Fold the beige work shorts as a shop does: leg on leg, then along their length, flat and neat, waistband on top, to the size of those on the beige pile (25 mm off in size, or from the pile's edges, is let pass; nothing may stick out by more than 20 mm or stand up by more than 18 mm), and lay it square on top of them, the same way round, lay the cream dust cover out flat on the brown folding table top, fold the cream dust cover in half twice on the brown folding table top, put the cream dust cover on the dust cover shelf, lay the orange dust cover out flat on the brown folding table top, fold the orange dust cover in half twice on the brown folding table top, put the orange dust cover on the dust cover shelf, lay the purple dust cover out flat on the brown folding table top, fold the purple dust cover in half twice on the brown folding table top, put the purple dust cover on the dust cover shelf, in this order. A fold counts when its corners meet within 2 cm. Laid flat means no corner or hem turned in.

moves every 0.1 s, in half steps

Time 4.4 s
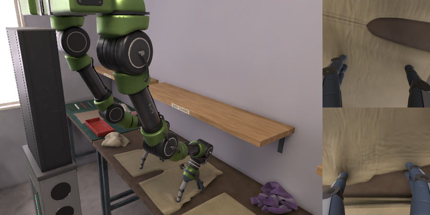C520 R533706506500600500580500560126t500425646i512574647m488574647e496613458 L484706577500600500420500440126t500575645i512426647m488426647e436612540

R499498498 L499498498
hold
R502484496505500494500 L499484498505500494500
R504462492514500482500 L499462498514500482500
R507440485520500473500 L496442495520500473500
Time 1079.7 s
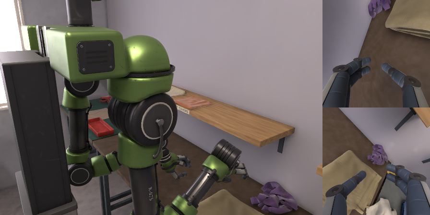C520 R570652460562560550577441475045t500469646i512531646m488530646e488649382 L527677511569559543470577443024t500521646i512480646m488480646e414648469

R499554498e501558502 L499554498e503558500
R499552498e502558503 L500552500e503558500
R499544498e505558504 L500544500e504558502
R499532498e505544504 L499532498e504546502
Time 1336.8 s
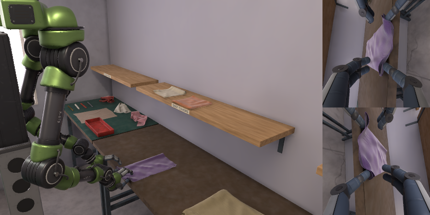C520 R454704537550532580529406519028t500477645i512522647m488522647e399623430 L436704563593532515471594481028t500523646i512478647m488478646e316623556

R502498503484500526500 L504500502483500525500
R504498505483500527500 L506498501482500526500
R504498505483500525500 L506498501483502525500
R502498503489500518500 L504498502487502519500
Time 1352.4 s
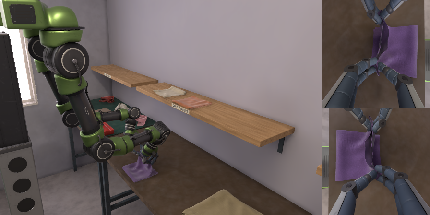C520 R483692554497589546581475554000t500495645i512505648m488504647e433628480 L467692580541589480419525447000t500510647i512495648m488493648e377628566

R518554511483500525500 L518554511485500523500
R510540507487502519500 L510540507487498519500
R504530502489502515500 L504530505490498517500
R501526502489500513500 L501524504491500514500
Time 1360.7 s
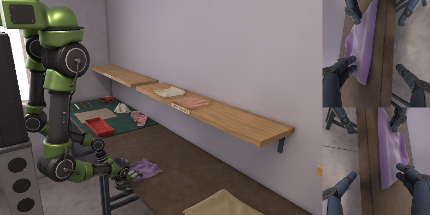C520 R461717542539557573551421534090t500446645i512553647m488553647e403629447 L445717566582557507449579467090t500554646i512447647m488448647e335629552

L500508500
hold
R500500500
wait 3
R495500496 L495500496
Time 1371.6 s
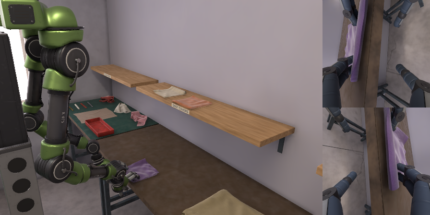C520 R457718540539556573551421534089t500446645i512553647m488551647e402628445 L439719562582556507449579467090t500554646i512447647m488447646e330628553

R501498502 L500498500
R501494502m500498501 L500494500
R501488502 L500488500m500505501
R500484500 L501484502
R500482500 L501480502
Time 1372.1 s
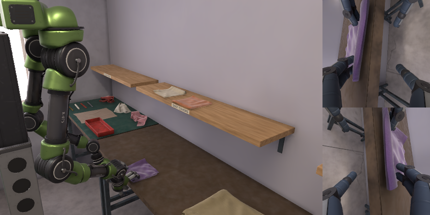C520 R457717540539557573551421534088t500446645i512553647m488550648e402628444 L439718562582557507448579467089t500554646i512447647m488450647e330628553

R500480500m500502499 L501478502m500499500
R492474496m500503499 L499472498m500496500
R481458487 L493458493
R477438485498500504500 L493438493498500504500
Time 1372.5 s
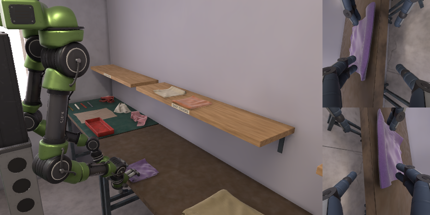C520 R456713539539557572552421534089t500446645i512553647m488552647e400627442 L439713562582557507448579467089t500554646i512447647m488448647e327627552

R490414493494500512500m500501500 L500414500493500510500
R506398505489500518500 L513396508487500519500
R519388513485500523500 L523388515485498523500
R535398521483500525500 L538398522483500525500
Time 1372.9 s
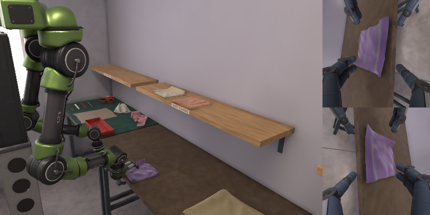C520 R456699539534563570558427537090t500446645i512553647m488553647e398626440 L440699563577563504442573462090t500554646i512447647m488448647e326627551

R559424534483500525500 L559426537483500525500
R580452546485500523500 L580454548485500523500
R596472554485500523500 L594474558486500522500
R603482556486500522500 L599482562486500522500
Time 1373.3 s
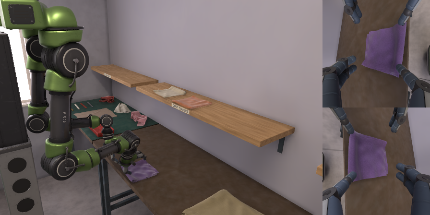C520 R466690545526573564566439543090t500446645i512553647m488553647e406630453 L450690569569573498434561457090t500554646i512447647m488448647e342630553

R605482557485500521500 L600482563486500522500
R592484545487500517500 L586484554487500519500
R560488528491500511500 L556486536
R529492513
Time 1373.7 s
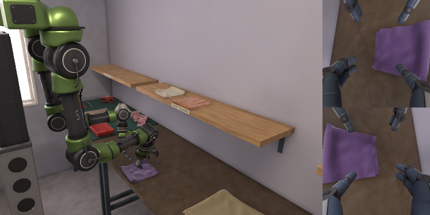C520 R481688552518579559572449547090t500446645i512553647m488553647e420631469 L464688578560579493428551453090t500554646i512447647m488448647e362631559

hold
hold
R497498500500500500500
L500500500
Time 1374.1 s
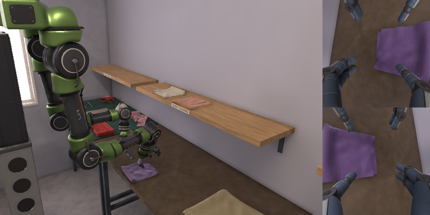C520 R482687553517580558572450548090t500446645i512553647m488553647e422631470 L465687578560580493428550453090t500554646i512447647m488448647e364631560

R504504502500500503500t500508500i500493500m500493500 L502504503498500501500t500493500i500507500m500506500
R509512506496500505500t500512500i500488500m500488500 L506508505496500505500t500489500i500511500m500511500
R515520507494500509500t500512500i500488500m500488500 L509514509494500509500t500489500i500511500
R517526510493500510500t500512500i500488500m500488500 L513516511493500510500t500489500i500511500m500511500
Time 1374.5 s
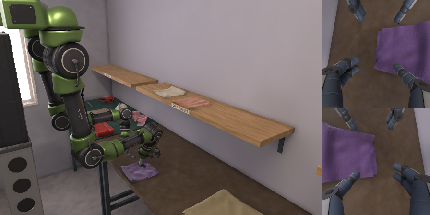C520 R483689553515581557574453548070t500457646i512543647m488543647e424631472 L466689579558581491426548452072t500545646i512456647m488456647e366631561

R520528510491500511500t500512500i500488500m500488500 L515518511494500512500t500489500i500512500m500511500
R520528510491500511500t500512500i500488500m500488500 L515518511492500513500t500488500i500512500m500512500
R516524508493500510500t500504500i500497500m500497500 L513514508493500510500t500488500i500512500m500512500
R511516505t500507499i500495499m500495499 L507508507t500494499i500505499m500505499
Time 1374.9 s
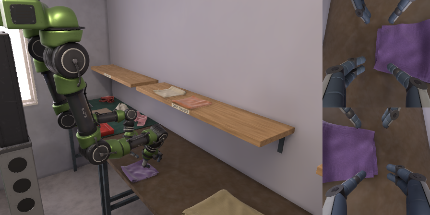C520 R486693555510584553576459550045t500469646i512531647m488531647e430629477 L469692581553584488424541450045t500531646i512469647m488469647e373629564

Rt500503500i500497500m500497500 L502504503498500504500t500497500i500503500m500503500
Rt500504500i500495500m500495500 Lt500494499i500505499m500505499
Rt500503500i500498500m500498500 Lt500486496i500511497m500511497
Rt500513496i500490498m500490498 Lt500498500i500502500m500502500
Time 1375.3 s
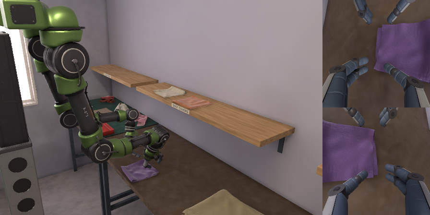C520 R487695555509585552577461551038t500473645i512527647m488527647e431629478 L469692581551585487423539450030t500523644i512476646m488476646e374629565

Rt500503499i500497499m500497499 Lt500504501
R501504502t500497501i500500501m500500501
R504512502i500503501m500503501
R508520504
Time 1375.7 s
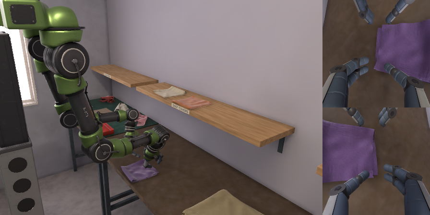C520 R487695556509585552577461551033t500475645i512525647m488525647e432629479 L469692581551585487423539450034t500526645i512475646m488475647e374629565

R510526503
R511528505
R511528505
R511526505
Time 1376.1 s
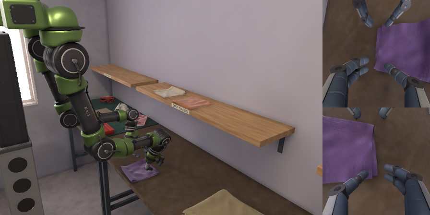C520 R489700556508585552577461551035t500474646i512525647m488526647e434628480 L469692581551585487423539450035t500527645i512475646m488475647e374629565

R507524503
R504520502
R501516502
R500514500
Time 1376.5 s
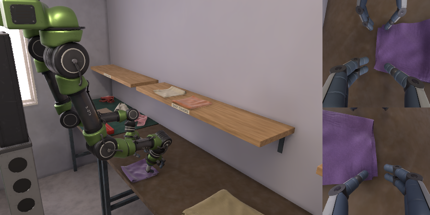C520 R490703557509585552577461551035t500474646i512526647m488526647e436628482 L469692581551585487423539450035t500527645i512475646m488475647e374629565

R500514500
R500512500
R502508503
R504502505
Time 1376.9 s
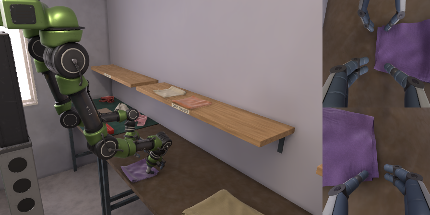C520 R490705557509585552577461551035t500474645i512526647m488526647e436627482 L469692581551585487423539450035t500527645i512475646m488475647e374629565

R504502505
R505502506
R505502506
R503502508t500499500
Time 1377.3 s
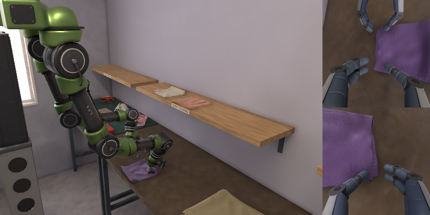C520 R491705558508585552577461551035t500474645i512526647m488526647e438627483 L469692581551585487423539450035t500527645i512475646m488475647e374629565

hold
hold
Rt500498501
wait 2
R500500500
R500498500
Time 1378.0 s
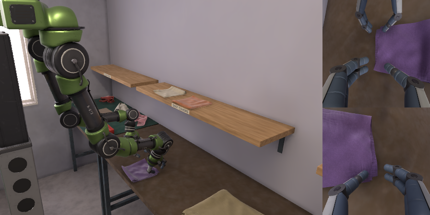C520 R492705559508585552577461551035t500474645i512526647m488526647e438627484 L469692581551585487423539450035t500527645i512475646m488475647e374629565

Rt500498501
R500498503
R501498504
R502500506t500499500
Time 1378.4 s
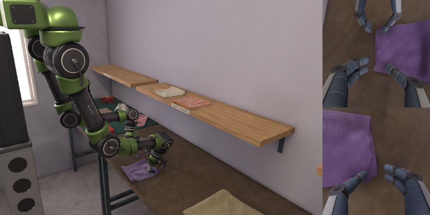C520 R492705559508585552577461551036t500472646i512526647m488526647e438626484 L469692581551585487423539450035t500527645i512475646m488475647e374629565

hold
R502500503
R502500503
Rt500501500
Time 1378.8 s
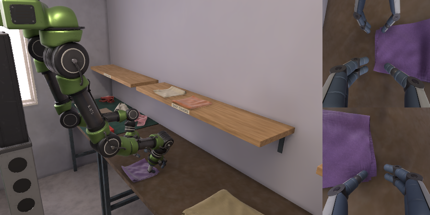C520 R492705560508585552577461551037t500472646i512526647m488526647e439626485 L469692581551585487423539450035t500527645i512475646m488475647e374629565

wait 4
R498498501
R498496501
R501496502
R504496502
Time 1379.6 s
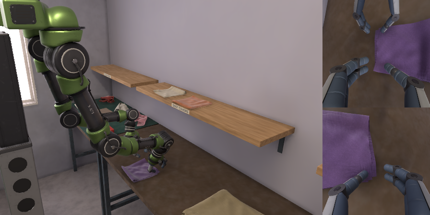C520 R493705560508585552577461551036t500473646i512526647m488526647e439626485 L469692581551585487423539450035t500527645i512475646m488475647e374629565

R505498504
R505498504
R504498502
hold
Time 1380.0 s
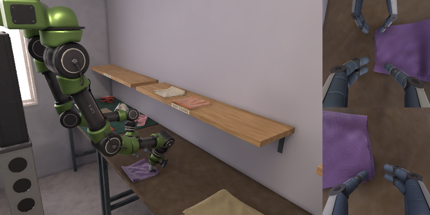C520 R494705561509585552577461551036t500473646i512526647m488526647e440626486 L469692581551585487423539450035t500527645i512475646m488475647e374629565

hold
hold
R500498500
R502500503
R504500505
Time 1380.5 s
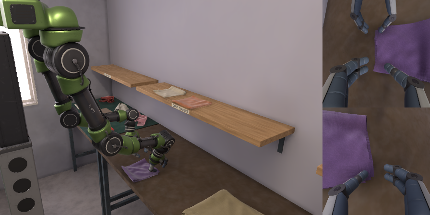C520 R494705561509585552577461551036t500473646i512526647m488526647e440625486 L469692581551585487423539450035t500527645i512475646m488475647e374629565

R505500506
R505498506
R505496506
R502490503
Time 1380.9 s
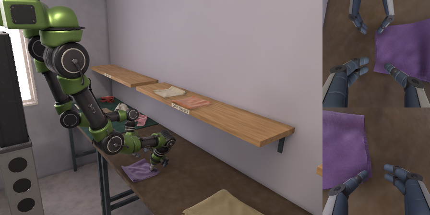C520 R495705562509585552577461551036t500473646i512526647m488526647e442625487 L469692581551585487423539450035t500527645i512475646m488475647e374629565

R498482501
R496474498
R492472496
R481476487
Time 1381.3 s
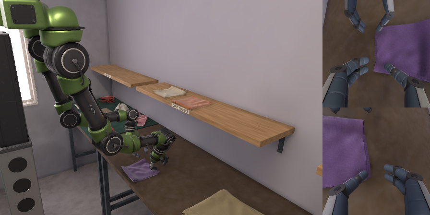C520 R495701562509585552577461551036t500473646i512526647m488526647e441625486 L469692581551585487423539450035t500527645i512475646m488475647e374629565

R465480476502500499500
R453486465503500498500
R447486462
R446486460502500496500
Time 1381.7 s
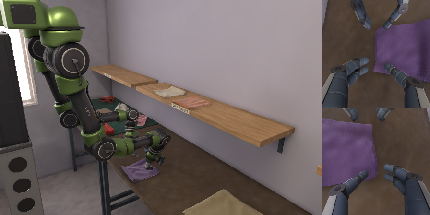C520 R488699557510584553577460550036t500473646i512526647m488526647e434628481 L469692581551585487423539450035t500527645i512475646m488475647e374629565

R447488462502500496500
R451498466502500496500
R456508470
R458516473503498498500
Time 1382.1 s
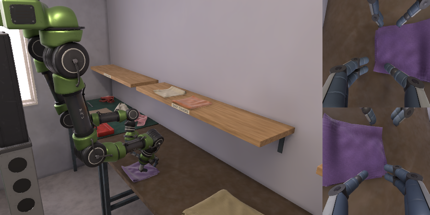C520 R481699552511583554576458550036t500473646i512526647m488526647e426630473 L469692581551585487423539450035t500527645i512475646m488475647e374629565

R462518475
R472514481502500499500
hold
hold
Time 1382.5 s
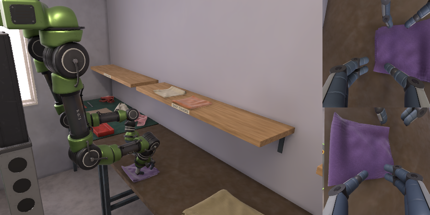C520 R477701549512583555575457549036t500473646i512526647m488526647e421631470 L469692581551585487423539450035t500527645i512475646m488475647e374629565

hold
hold
R497504500
R497510500
R497514500
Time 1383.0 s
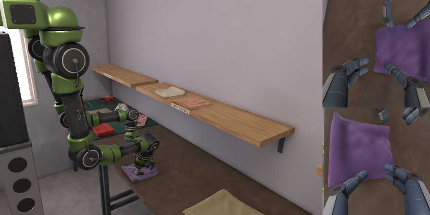C520 R476702549512583555576457549036t500473646i512526647m488526647e421631470 L469692581551585487423539450035t500527645i512475646m488475647e374629565

R498516501
R498516501
R498514501
R494510499
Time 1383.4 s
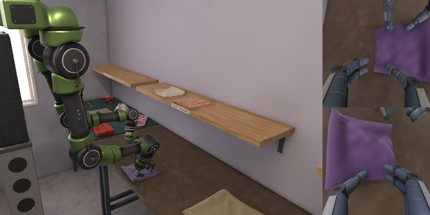C520 R476704550512583555576457549036t500473646i512526647m488526647e422631470 L469692581551585487423539450035t500527645i512475646m488475647e374629565

R492504496
R491502494
R491500494
R491500494
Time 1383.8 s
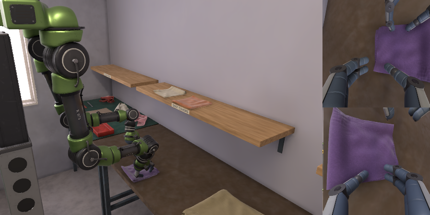C520 R475705549512583555575457549035t500474646i512526647m488526647e421631470 L469692581551585487423539450035t500527645i512475646m488475647e374629565

R491500494
R492500496t500499500
hold
hold
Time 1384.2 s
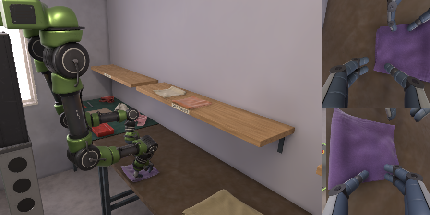C520 R474705549512583555575457549035t500474645i512526647m488526647e420631469 L469692581551585487423539450035t500527645i512475646m488475647e374629565

hold
Rt500498500
hold
R494498499
R492498499
R490500497
R490500497
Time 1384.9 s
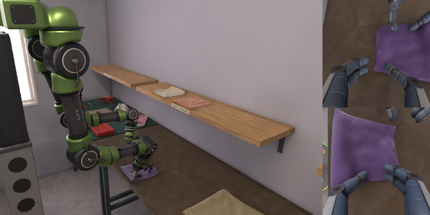C520 R474705549512583555576457549035t500473645i512526647m488526647e420631468 L469692581551585487423539450035t500527645i512475646m488475647e374629565

R490500497
R490498497t500498501
R494492499
R497484500
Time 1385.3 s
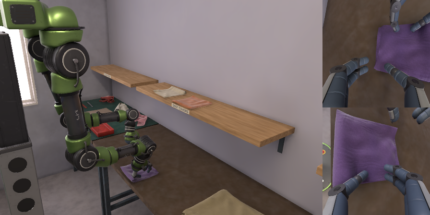C520 R472705548512583555576457549036t500473646i512526647m488526647e419631468 L469692581551585487423539450035t500527645i512475646m488475647e374629565

R498480501
R500478500t500501500
R500478500
R500478500
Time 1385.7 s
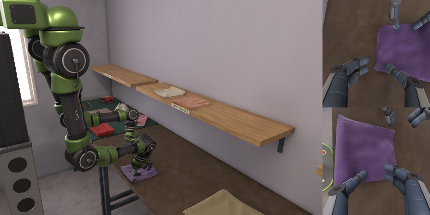C520 R473702548512583555575457549036t500473646i512526647m488526647e419631467 L469692581551585487423539450035t500527645i512475646m488475647e374629565

hold
hold
hold
hold
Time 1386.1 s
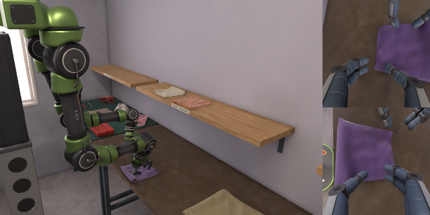C520 R473700549512583555575457549036t500473646i512526647m488526647e419631467 L469692581551585487423539450035t500527645i512475646m488475647e374629565

R515496507
R532492517
R548490525498500501500
R553490528
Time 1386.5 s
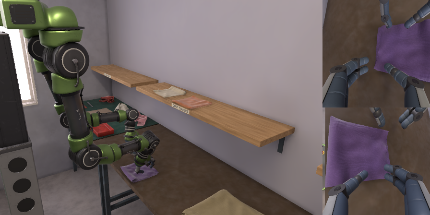C520 R477699551511583555576457549036t500473646i512526647m488526647e422631470 L469692581551585487423539450035t500527645i512475646m488475647e374629565

R553498526497500502500
R552504524496500505500
R551512522496500505500
R549514524496500505500
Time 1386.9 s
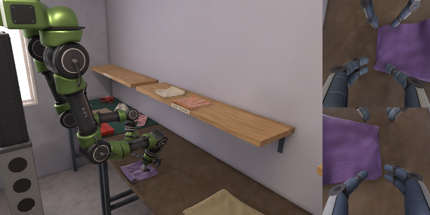C520 R486700555509584553577460550036t500473646i512526647m488526647e430629477 L469692581551585487423539450035t500527645i512475646m488475647e374629565

R537514517
R523514511
R510514503
R503514500
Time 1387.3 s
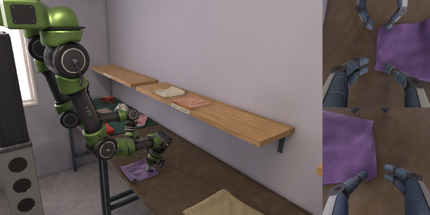C520 R490703557508585552577461551036t500473646i512526647m488526647e435628481 L469692581551585487423539450035t500527645i512475646m488475647e374629565

R501514502
R501512502
R502510503
R504504505
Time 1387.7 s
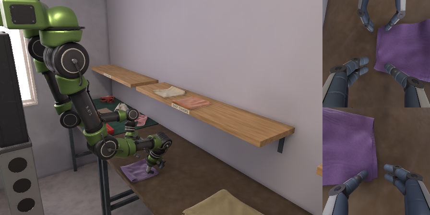C520 R490705557508585552577461551036t500473646i512526647m488526647e436627482 L469692581551585487423539450035t500527645i512475646m488475647e374629565

R505500506 L499498498
R504500505
R504500505
R505498506t500501499
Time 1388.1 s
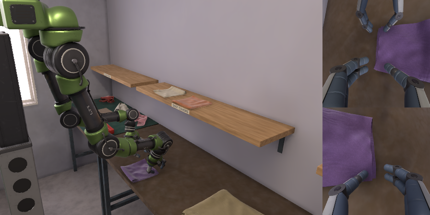C520 R491705558508585552577461551036t500473646i512526647m488526647e437627483 L469692581551585487423539450035t500527645i512475646m488475647e374629565

R505498506
R505498506
hold
Rt500499500
